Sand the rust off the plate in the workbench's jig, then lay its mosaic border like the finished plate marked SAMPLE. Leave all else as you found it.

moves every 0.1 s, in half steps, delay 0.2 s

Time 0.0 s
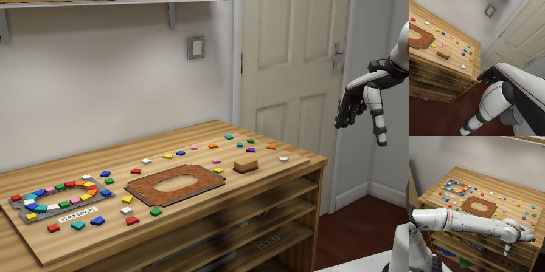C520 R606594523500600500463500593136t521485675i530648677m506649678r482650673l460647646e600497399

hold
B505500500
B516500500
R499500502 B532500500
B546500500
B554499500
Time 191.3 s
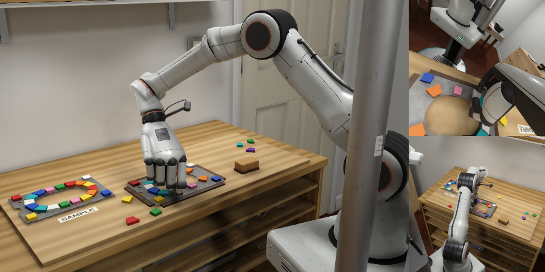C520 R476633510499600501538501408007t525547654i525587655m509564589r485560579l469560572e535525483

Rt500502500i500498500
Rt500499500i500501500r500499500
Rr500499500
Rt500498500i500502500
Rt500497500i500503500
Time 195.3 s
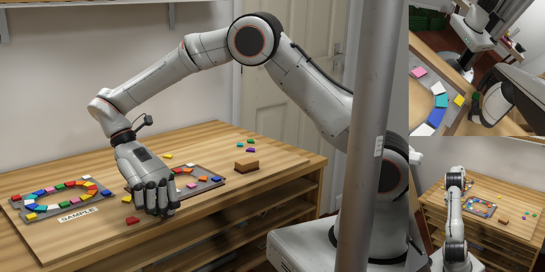C520 R467636484499600501574501432015t525541654i525593657m509562605r486557594l469555584e526526468

Rt500503500i500498501
Rt500508500i500493501
Rt499500500i500500501
Rt500501499i500498499m500500498r500500498l501500499
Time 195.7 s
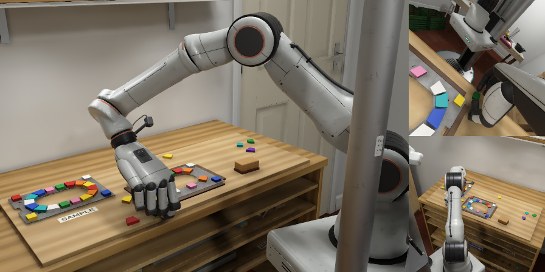C520 R467636483499600500573501432013t525542654i525592656m509562605r486557594l469555584e526526468

Rt500503498i500496498m500499495r500500496l501501496
Rt501507498i501493498r500500496
Rm500500495r500500496l501501496
Rt501504499m500500495r500500496l501501497
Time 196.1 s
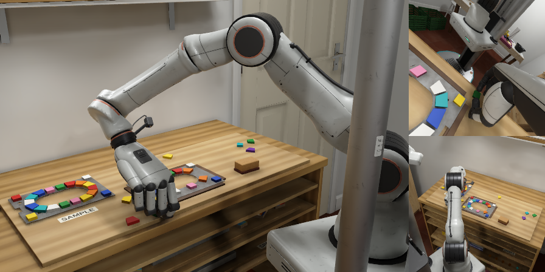C520 R467637483499600500574501432009t524545653i525589655m509561603r486557592l470556582e526526468

Ri500496499m500500496r500500496l501501497
Rt500504499m500500496r500501496l500501497
Ri500495499m500500496r500501496l500501497
Rm500500496r500501496l500501497
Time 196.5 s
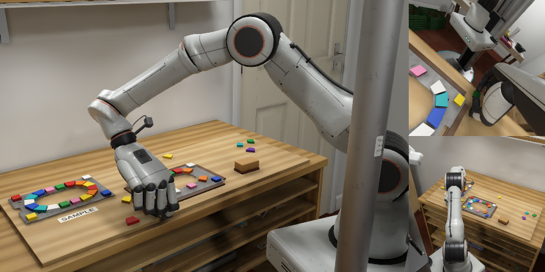C520 R467637483499600500574501432004t525548653i525587654m509561596r486557586l470557577e526526468

Rt501505499m500501496r499501496l500501497
R502500501i501494499r499501497
R502492501m500502498r499502498
R503480502
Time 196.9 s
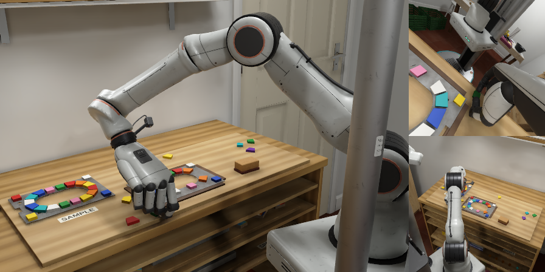C520 R467637483499600500574501432004t525548653i525587655m509561591r486558582l470559574e526526468

R507462511500502500500t500507498i501494498r500502499
R515450525500504500500
R530462557500508500500
R544480583500512500500
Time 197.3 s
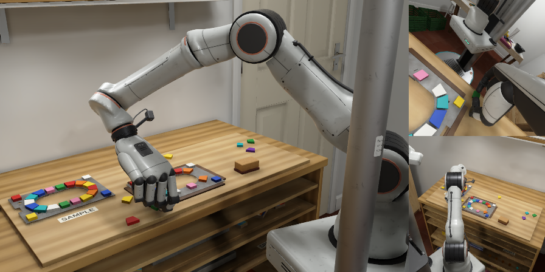C520 R468631485499600500573501432005t524548654i525586656m509563589r486560580l469559573e528525468

R553494600498516499500
R552500597499516497500
R541510577501514498500
R528516551503508499500
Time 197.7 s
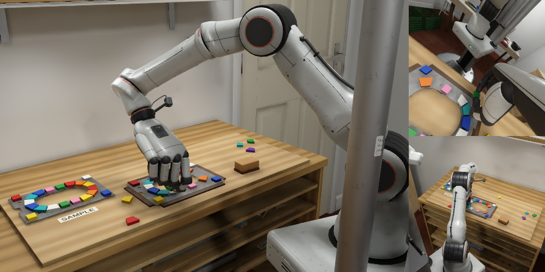C520 R477627503498600499566501425005t524548654i525586656m509563589r486560580l469559573e533522475

R516518528503504499500
R507514511
R503508502
hold
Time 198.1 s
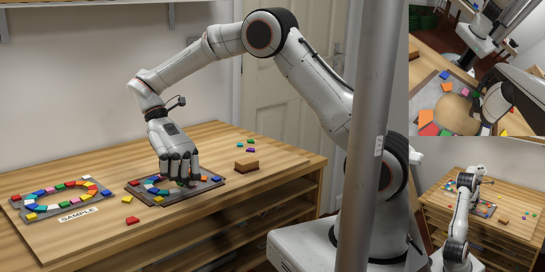C520 R482631513499600500562501421005t524548654i525586656m509563589r486560580l469559573e535524481

hold
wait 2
R504502498500502500500
R504508498501504498500
R504512498
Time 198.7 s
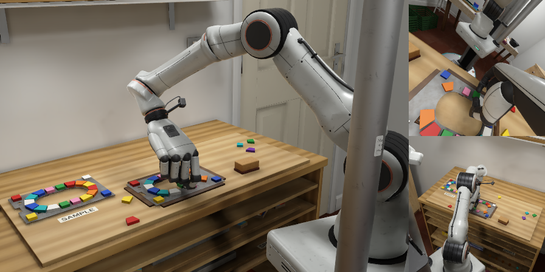C520 R482632514499600500562501421005t524548654i525586656m509563589r486560580l469559573e535525482

R503512499
R503508499
R503504499t501505498i501495498
Rt500502499i500498499
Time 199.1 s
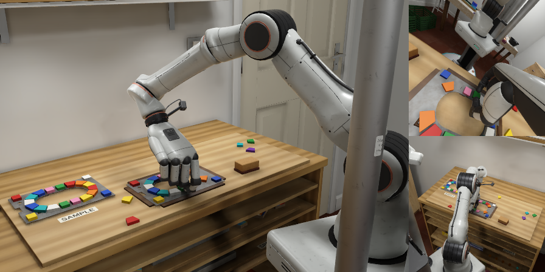C520 R482634513500600501560501420005t524548654i525586656m509563589r486560580l469559573e534526482

Rt500499500i500501500
hold
Rt500498500i500502500
Rt500497500i500502500
Rt500494501i499505500m500499502r500499502l500499502
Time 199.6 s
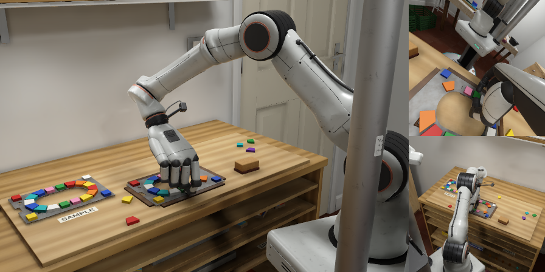C520 R483635513500600501560501420007t524547654i525588656m509563589r486560580l469559573e534526482

Rt500495500m500499508r500496504l500498505
Rm500499508r500498508l500498504
Rm500500509r500499506l501498507
Rm500500508r500500504l501499506
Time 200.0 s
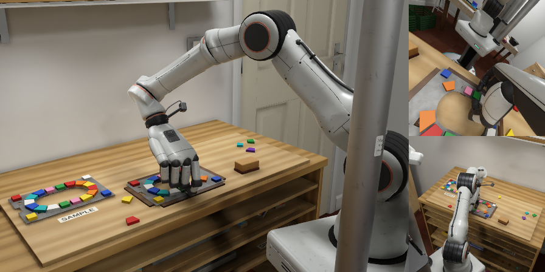C520 R483635513500600501560501420014t524542655i524592656m509562595r486557583l469557576e534526482

Rm500500506r500500503l501499506
Rr500500503l500500503
Rm500500502r500500503l501500502
Rr500500503
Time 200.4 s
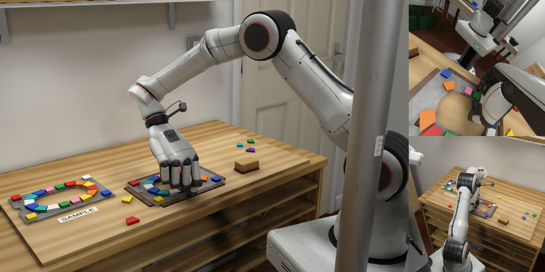C520 R483635513500600501560501420015t524541654i524593656m509562604r486557589l469556583e534526482

Ri500500501
R503490499
R501480498r500500501
R490466494499494502500i500499500
R472460488500484500500
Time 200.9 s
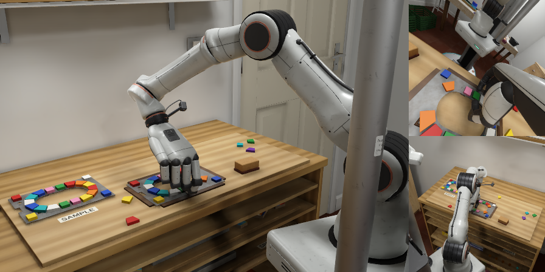C520 R483634513500600501560501420015t524541654i524593657m509562605r486557593l470556585e534526482

R448472479500466500500i500499499
R423488469500452500500
R416498465501446498500
R418500466501444498500
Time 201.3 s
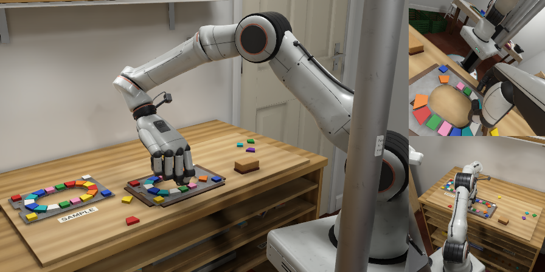C520 R474627510499600500574501432015t524541654i524592657m509562605r486557594l470556585e532527479

R418502466502444501500
R420504467502446501500
R431508471502456501500
R452516479502470501500
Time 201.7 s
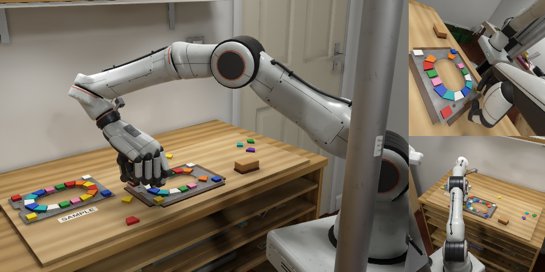C520 R456627503500600500595500468015t524541654i524592656m509562605r486557594l470556585e518538473

R472516488501484503500
R487514495501494503500
hold
R503500499
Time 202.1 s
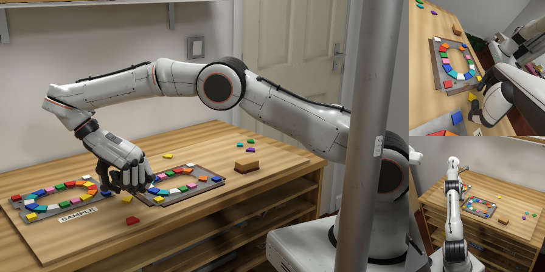C520 R447630500500600500599500486015t524541654i524592656m509562605r486557594l470556585e510549468

R503498499
hold
hold
hold
hold
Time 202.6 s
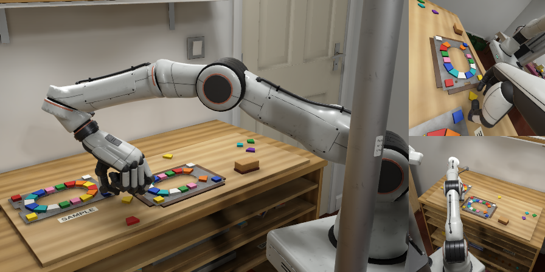C520 R446631500499600500599501486015t524541654i524592656m509562605r486557594l470556585e510549468

hold
R504496498500498500500
hold
R504498498500500500500
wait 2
R503508499
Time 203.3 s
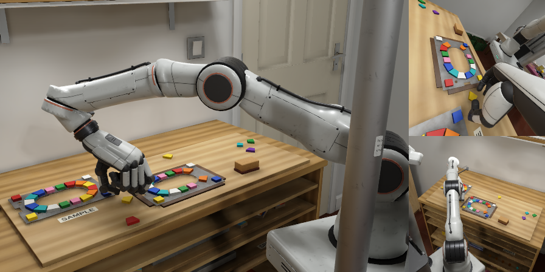C520 R446631500499600500599501487015t524541654i524592656m509562605r486557594l470556585e510549468

R502518501
R502522501
R502518501
R503514499
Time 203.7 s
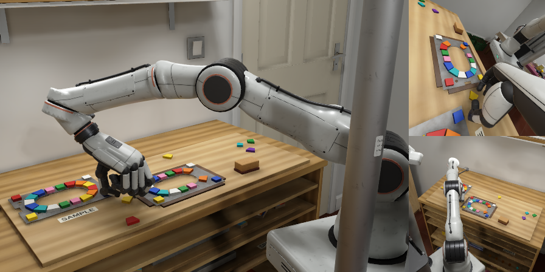C520 R446633500500600500599500487015t524541654i524592656m509562605r486557594l470556585e510550468

R503508499
Ri500500501
R503502499
Rt500502500i500499501
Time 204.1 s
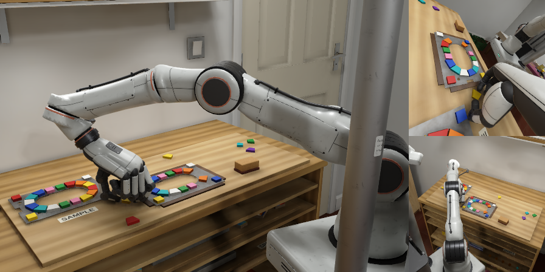C520 R446636500500600500599500487015t524541654i524592655m509562605r486557594l470556585e509551469

Rt500508500i500493501
Rt500501500i500500501
Rt500501499i500498499m500500498r500500498l500500499
Rt501503498i501495498m500499495r500500496l500500496
Rt501507498i501493498r500500496l501500496
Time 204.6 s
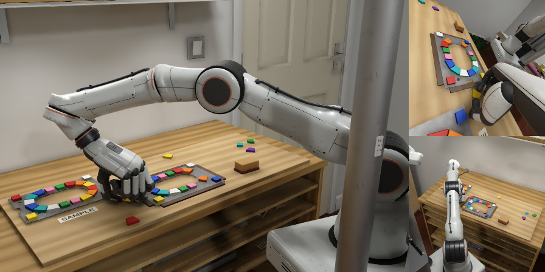C520 R446636500500600500599500487010t524545654i525590656m509562605r486557594l470556585e510551469

Rm500500495r500500496l501501496
Ri501495499m500500495r500500496l501501496
Rm500500496r500500496
Rt501505498i501494499m500500496r500501496l500501497
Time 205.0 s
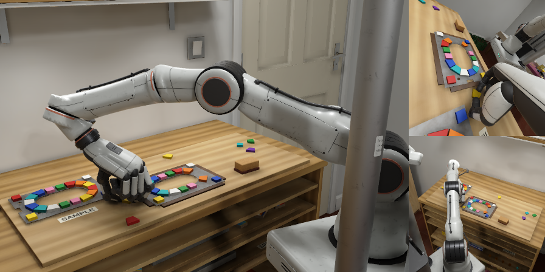C520 R446637500500600500599500487006t525547653i525588655m509561599r486557588l470556580e509551469

Rm500500496r500501496l500501497
Rm500500496r499501496l500501497
Rt500506498i501494498m500501496r499501497l500501497
hold
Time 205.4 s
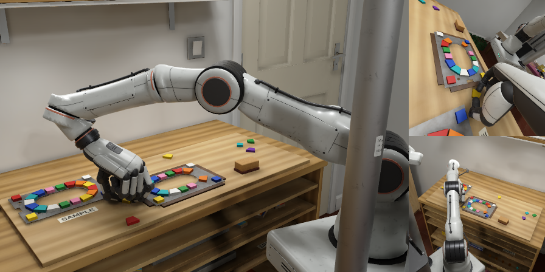C520 R446637500499600500599501487006t525547654i525587655m509561593r486558583l470558575e510551469

R503492499m500502498r500502498l500501498
R503482499
R509464505500498500500
R519454516500492500500i501493498r499502499
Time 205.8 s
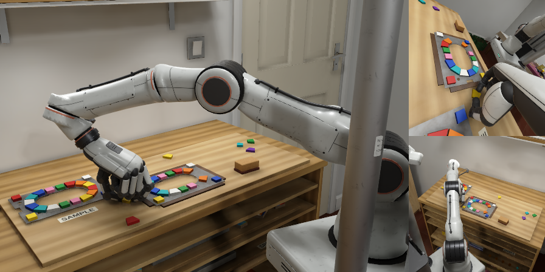C520 R446636500500600500599501487006t524547654i525587655m509563590r486559580l469559573e510551469

R544460535500476500500
R566476554500462500500
R577486563500454500500
R578494564501450498500
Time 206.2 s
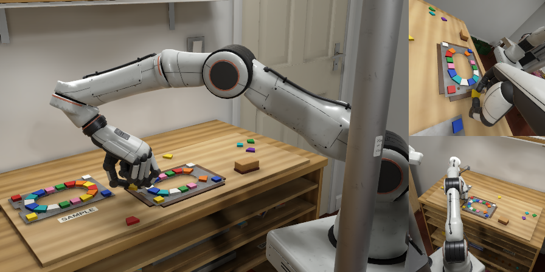C520 R452628506499600500600501499007t524547654i525587656m509563589r485561579l469559572e514543468

R580498565501446498500
R579498567501446498500
R577496566503448499500
R579496567503446499500
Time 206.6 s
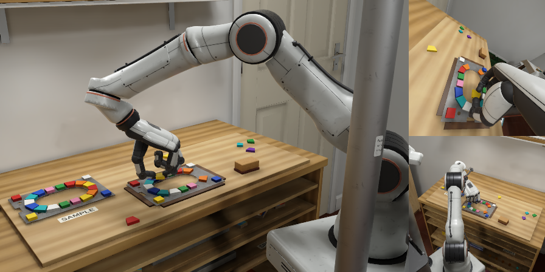C520 R469628520499600499593502537007t524547654i525587656m509563589r485561579l469559572e527525468

R578498564503450499500
R577500563503454499500
R560508551503464499500
R541514533504476498500
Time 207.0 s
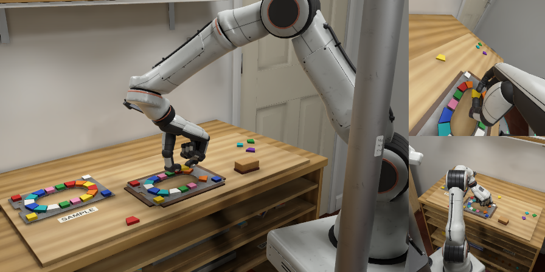C520 R485628534499600498572502569007t524547654i525587656m509563589r485561579l469559572e543512467

R522516518504488498500
R509512508503496499500
R505508503
hold
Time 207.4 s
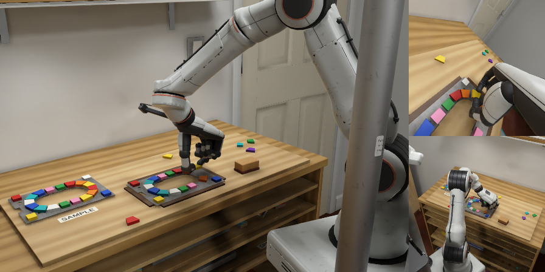C520 R493631541500600499560501580007t524547654i525587656m509563589r485561579l469559572e550508467

R503498499
hold
hold
hold
R500502500
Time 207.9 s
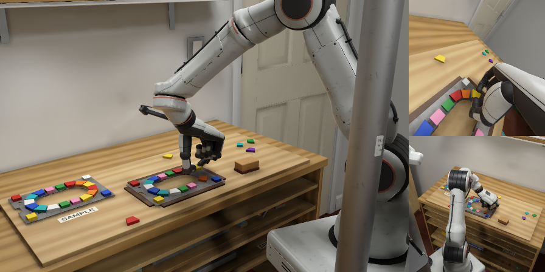C520 R493631541500600500560500580007t524547654i525587656m509563589r485561579l469559572e550509467

R500508500502502501500
R502512501
R503514499
R503510499
R503504499t501505499i501495498
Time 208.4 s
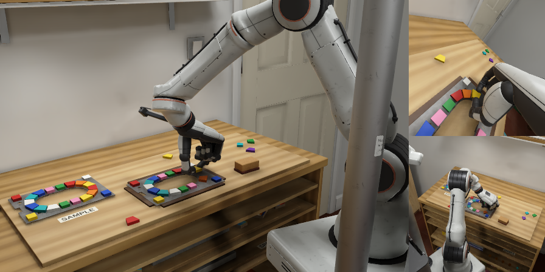C520 R493633541500600501561500579007t524547654i525587656m509563589r485561579l469559572e549509468

R503500499t500502499i500498499
Rt500499500i500501500
Rt500499500
Rt500498500i500502500
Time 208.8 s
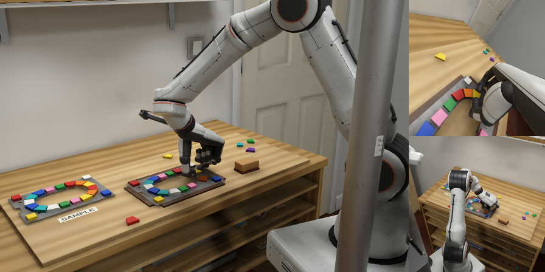C520 R493635541500600501561500579007t524547654i525587656m509563589r485561579l469559572e548510468

Rt500498500i500503500
Rt500496500i499504500
hold
hold
Rr501500500l499500500
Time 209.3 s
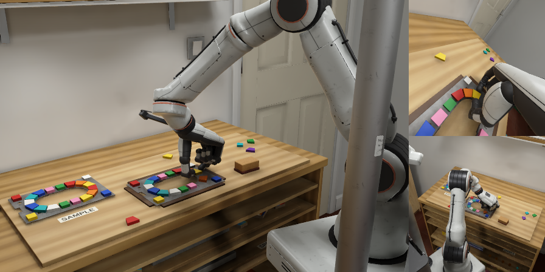C520 R493635541500600501561500579012t524544654i525591656m509563589r485561579l469559572e548510468

hold
hold
Ri501500500
Rr499500500l501500500
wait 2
R501490498
R500478500
R494464510i499500500m500499506r500500504l500500503
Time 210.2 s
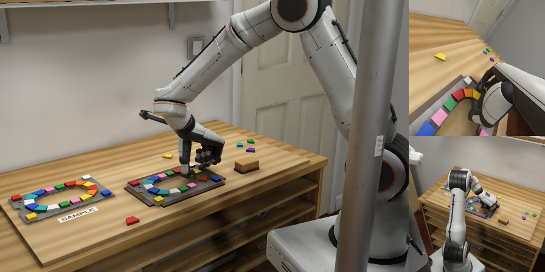C520 R493635541500600501561500579015t524541654i525592656m509563589r486561579l468559572e548510468

R485460526500496500500m500498510r500499506l501497507
R467472553500490500500m500498510r500495507l502496506
R453488577500484500500m500500508r500497507l502498506
R443498590500482500500m500501506r500501505l500501504
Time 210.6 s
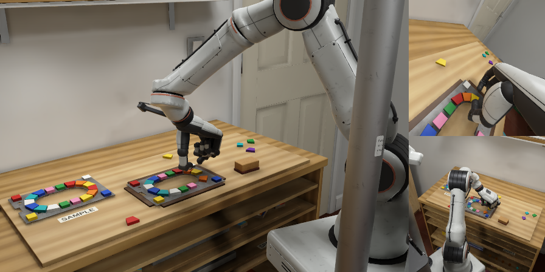C520 R491630543500600501561500579015t524541654i525592656m509562593r486561582l468559574e549509468

R443498590500482500500m500500503r500501505l500501504
R445500586501482503500m500500502
R447502583502482504500
R458512568503484502500r500499502l501499501
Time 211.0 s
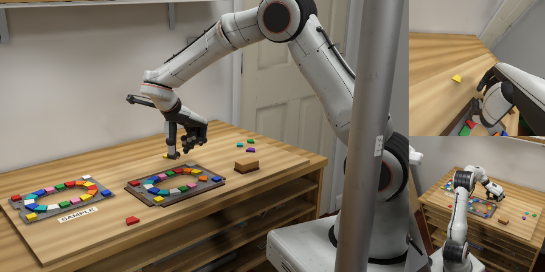C520 R481627559501600500551500586014t524541654i524592656m509562604r486558590l469557582e542517477

R473520547503490502500
R487520522l501499501
R495514509
Rm500500501
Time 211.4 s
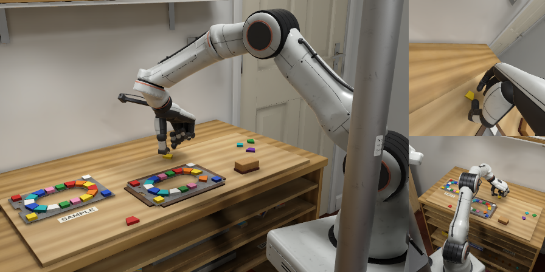C520 R470630576501600499540500591014t524541654i524592656m509561605r486557594l470556584e536526485

R501502498
R501498498
hold
hold
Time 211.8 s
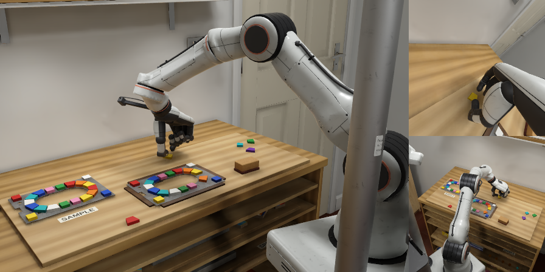C520 R469632578500600500540500592014t524541654i524592656m509561605r486557594l470555585e535527486

R501506498
R500514500
R501518498
R503514499
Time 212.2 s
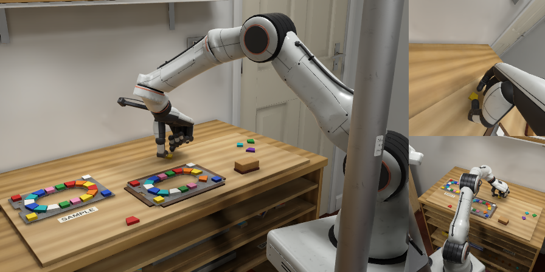C520 R469633577500600500540500592014t524541654i524592656m509561605r486557594l470555585e535527486

R503510499
R503504499
Ri500501501
R501502498
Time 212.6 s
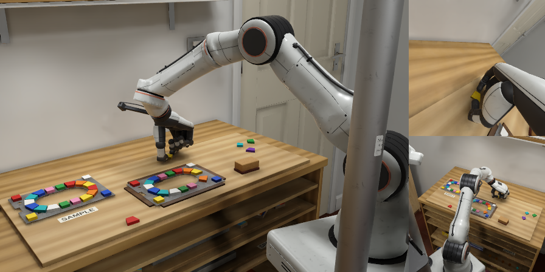C520 R469636578500600501540500592014t524541654i525592655m509561605r486557594l470555585e534529486

Rt500503500i500499501
Rt500505500i500493501
Ri501491501
R501504498t500503500i500496500
Rt500498500i500500499
Rt500501499i500498499m500500498r500500498l500500499
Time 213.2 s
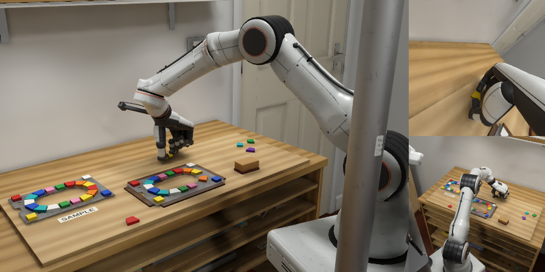C520 R469636578500600501540499592008t524545655i525588656m509561605r486557594l470555585e534529486

Rt501504498i501495499m500499495r500500496l501500496
Rt501506497i501493498r500500496
Rt501505498m500500495r500500496l501501496
Rt501506498i501494498m500500495r500500496l501501496
